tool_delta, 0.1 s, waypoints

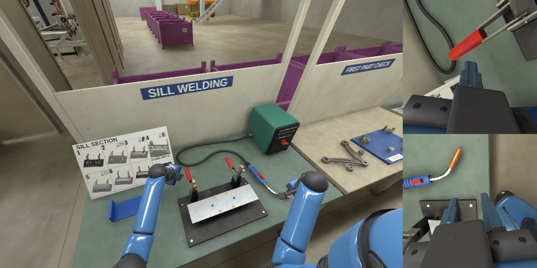R 415 689 348, 15 96 23, 42 15 -90, 38. L -114 735 498, 30 82 49, -37 58 -73, 0. Base. Camera 887, 0 66 75, 100 0 0

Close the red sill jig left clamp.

R500500500500499499500 L486502539501500501500 B500500500
